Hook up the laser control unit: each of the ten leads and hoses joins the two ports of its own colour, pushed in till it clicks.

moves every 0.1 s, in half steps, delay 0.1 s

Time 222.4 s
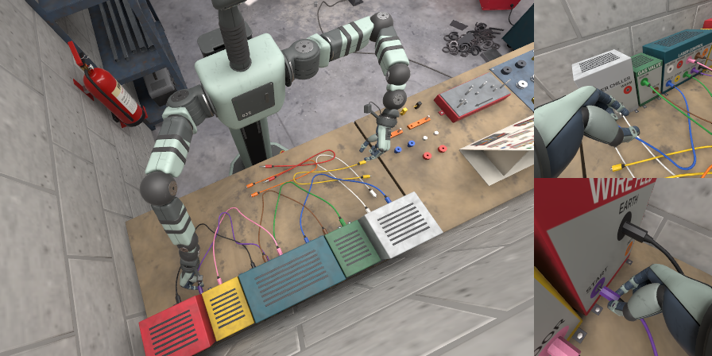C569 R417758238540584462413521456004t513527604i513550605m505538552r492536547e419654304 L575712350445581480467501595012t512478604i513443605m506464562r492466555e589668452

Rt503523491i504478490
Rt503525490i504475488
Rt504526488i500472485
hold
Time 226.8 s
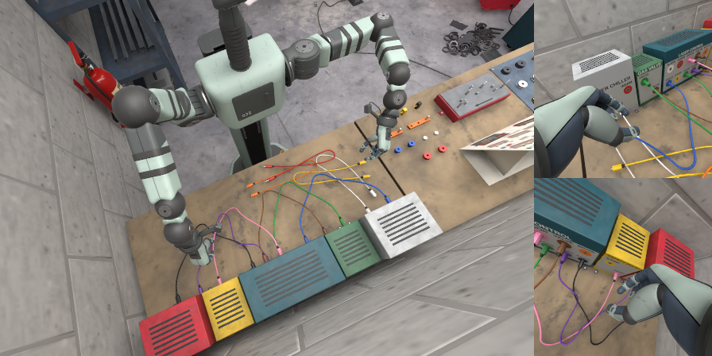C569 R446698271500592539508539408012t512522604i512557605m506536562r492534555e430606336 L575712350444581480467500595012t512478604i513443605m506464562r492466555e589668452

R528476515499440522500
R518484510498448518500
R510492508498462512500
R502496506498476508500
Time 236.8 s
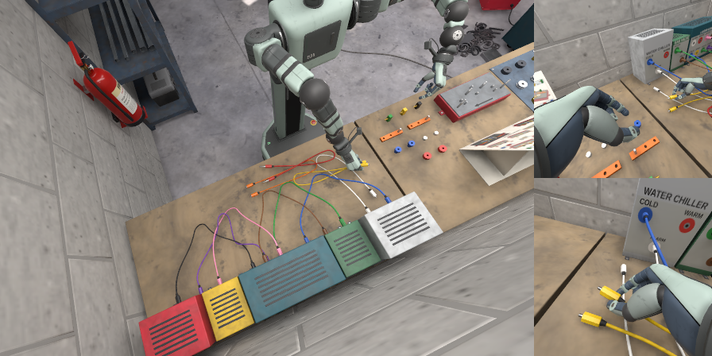C569 R585759365560579513517503402004t515527604i513550605m506537553r492535547e525657376 L635712413445581480466500594012t512478604i513443605m506464562r492466555e648668514

R438480588528494487500t501512496i502488496
R430476576530494485500t501515495i502486495
R418470562532494485500t501518493i503483493
R411462546532494485500t502520492i504480491
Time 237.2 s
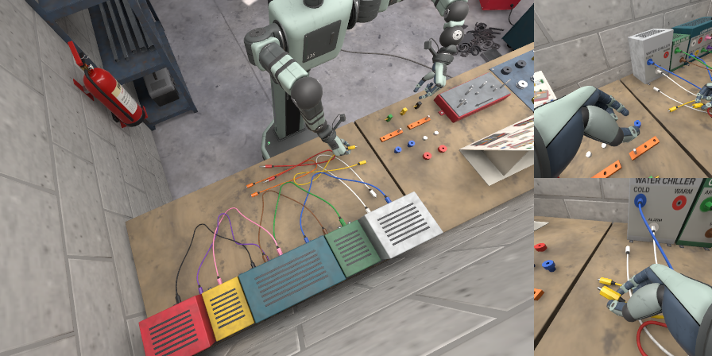C569 R570754382566568532522522405004t515527604i513550605m506537553r492536547e517653372 L635712413445581480466501594012t512478604i513443605m506464562r492466555e648668514

R407452530530494485500t502522491i504478490e399494463
R410446516530494485500t502524490i505476488e383486471
R416442500530492483500e388466485
R420436484530492483500t502524489
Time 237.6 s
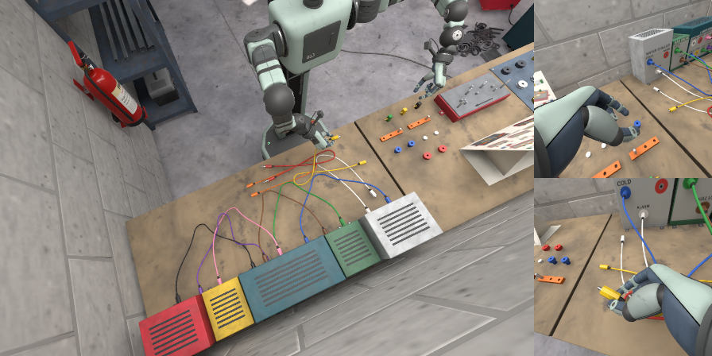C569 R551742386571551548530540413003t515528604i513550605m506537553r492536547e493648366 L635712412445581480466500594012t512478604i513443605m506464562r492466555e648668514

R425432470526494487500
R427428460522496489500
R431430456516496492500
R435434458510498496500
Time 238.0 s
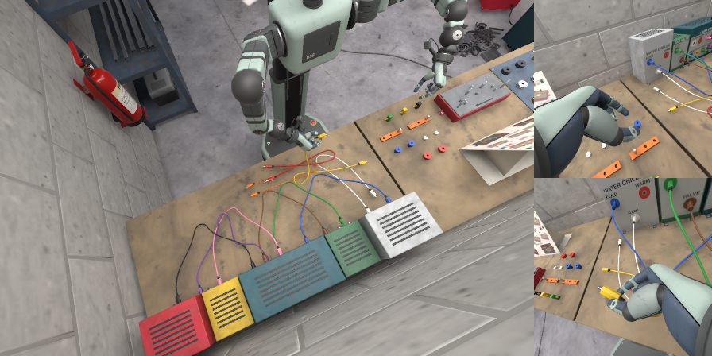C569 R535727378573537558536551422002t515529604i513550605m506537553r492536547e476634372 L635712413445581480466501594012t512478604i513443605m506464562r492466555e648668514

R441438463504498498500t501520492i504478490
R449446469t501517493i504480491
R457456475t500509497i502488496m500501499
R466466481t500508497i502489496
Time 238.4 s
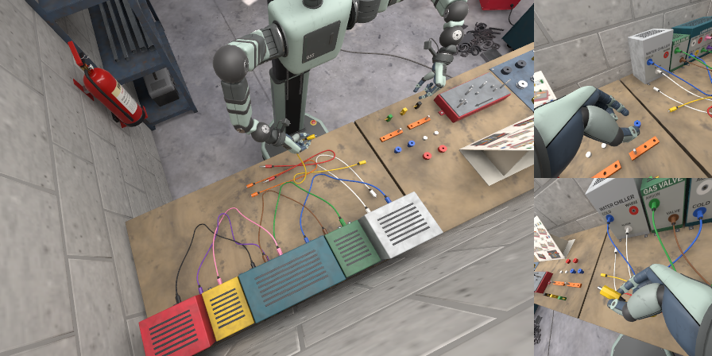C569 R524715370573536559537552423003t515528604i513550605m506538553r492536547e469624380 L635712413445581480466500594012t512478604i513443605m506464562r492466555e648668514

R478478487t500509497
R486486492
hold
hold
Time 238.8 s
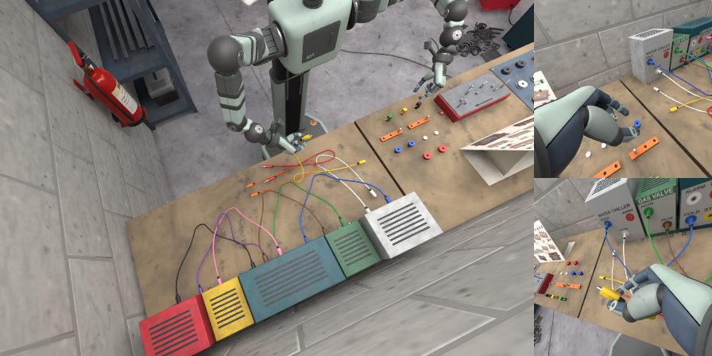C569 R521712368573536559537552423005t515527604i514550605m506538552r492536547e467622382 L635712412445581480466500594012t512478604i513443605m506464562r492466555e648668514

hold
hold
hold
R500500504
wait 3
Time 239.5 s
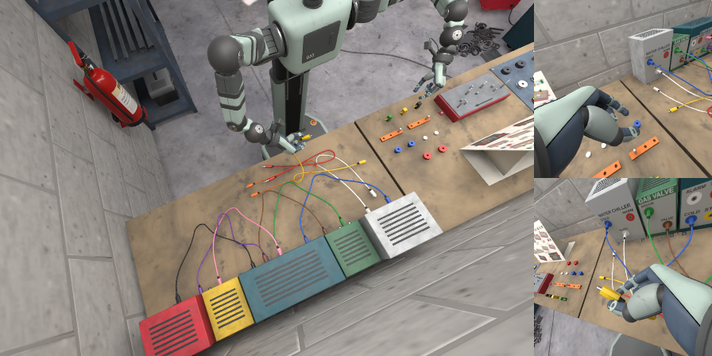C569 R521712368573536559537552423005t515527604i514550605m506538552r492536547e467622382 L635712412445581480466500594012t512478604i513443605m506464562r492466555e648668514

R494498492498506502500
R491498480496516504500
R487498462492528508500
R481500442490538514500
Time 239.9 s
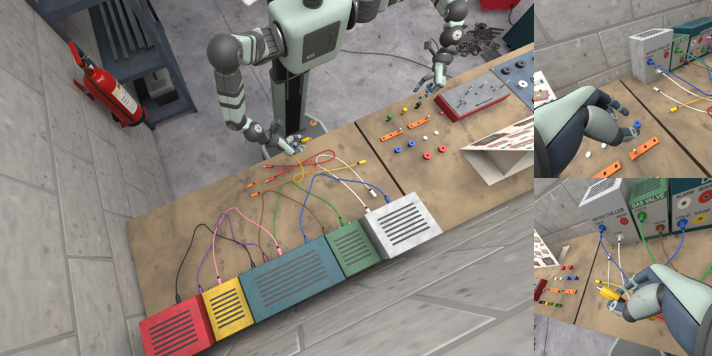C569 R520712363578540549526551418005t515527604i514550605m506538552r492536547e467620383 L635712412445581480466500594012t512478604i513443605m506464562r492466555e648668514

R478502421488548518500e532478511
R474504405485554522500
R474510399487554522500t501512496i501488496m500500501
R477514395491550522500t502515495i502486494
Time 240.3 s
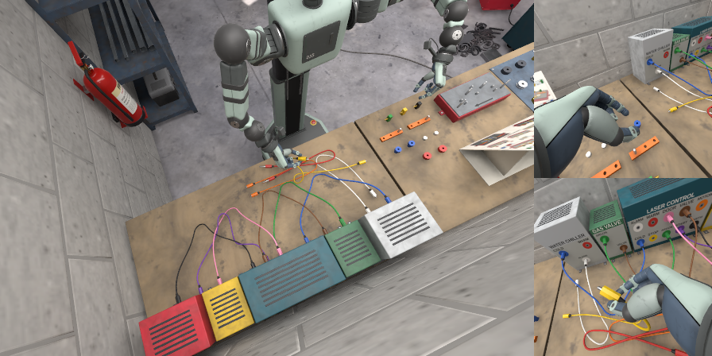C569 R515713342583555514486543411004t515527604i513550605m506538552r492536547e475616385 L635712413445581480466500594012t512478604i513443605m506464562r492466555e648668514

R477520393494548520500t502517494i503483493
R479528395496546520500t502520492i504481491
R479536397498544520500t501522491i504479490
R480542399498544520500t501524489i505476488
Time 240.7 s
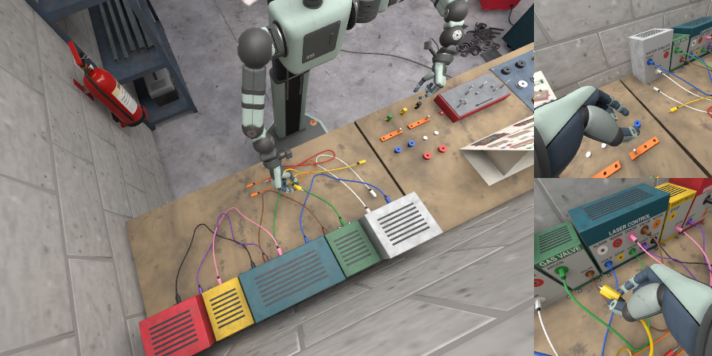C569 R511720318573566485451536420003t516528603i513549605m506538553r492536547e490620381 L635712412445581480466500594012t512478604i513443605m506464562r492466555e648668514

R482552404500544520500
R486560412502542520500
R488568420504540520500
R490572430504538516500
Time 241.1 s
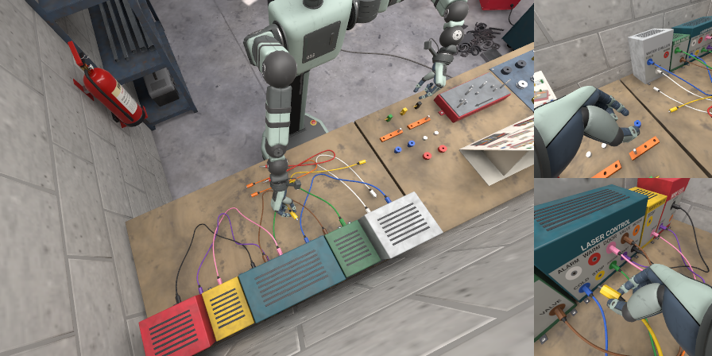C569 R508732297555576465425527440003t516528603i513550605m506538553r492536547e504635374 L635712412445581480466500594012t512478604i513443605m506464562r492466555e648668514

R491574444504532514500
R495572456504524512500
R497566468502516508500
R497562476502510504500t500520492i504479490
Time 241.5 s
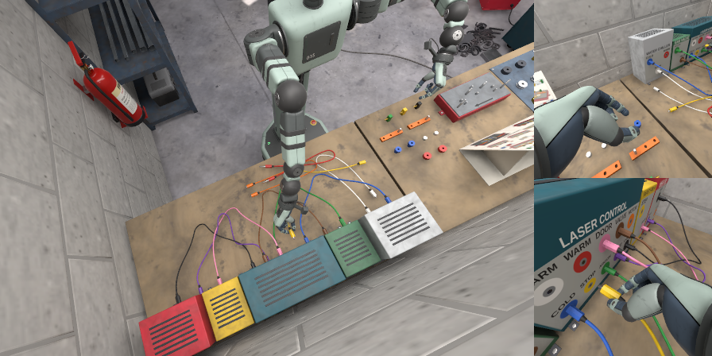C569 R508748287542581458413522455003t516528603i513550605m506538553r492536547e509654369 L635712412445581480466500594012t512478604i513443605m506464562r492466555e648668514

R496554484500506502500t500517493i504481492
R496544490t498509497i502489496m500500499
R498530494
R498518496i502489496
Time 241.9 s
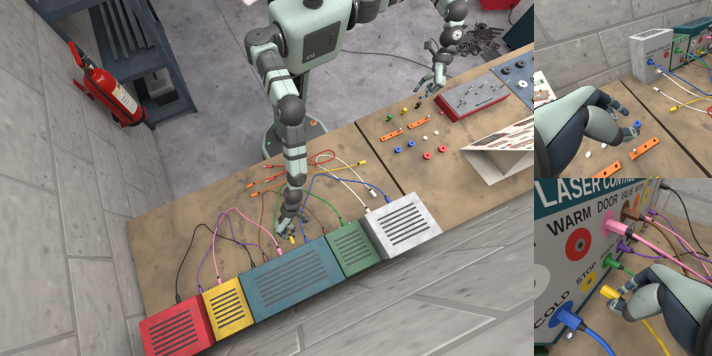C569 R508758283540581457412521458004t515527604i513550605m506538552r492536547e508666367 L635712412445581480466500594012t512478604i513443605m506464562r492466555e648668514

hold
hold
hold
R498500502
